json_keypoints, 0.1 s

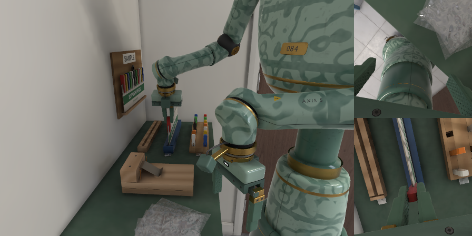R 259 -429 959, -12 -21 -97, -87 50 0, 13. L 284 26 915, 0 0 -100, 0 -100 0, 110. Base. Camera 535 325 1245, -36 -87 -33, -92 39 -2
{"right": {"points": [272.6, -403.1, 1075.8, 273.2, -437.0, 959.5, 244.1, -420.3, 959.3]}, "left": {"points": [283.7, 26.3, 1034.5, 283.6, -38.7, 914.5, 283.6, 91.3, 914.6]}, "base": [0.0, 0.0, 0.000]}

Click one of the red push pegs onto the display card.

{"right": {"points": [272.8, -403.3, 1076.5, 283.3, -442.8, 960.2, 234.4, -414.7, 959.9]}, "left": {"points": [283.7, 26.1, 1034.5, 283.6, -38.9, 914.5, 283.6, 91.1, 914.5]}, "base": [0.0, 0.2, 0.001]}
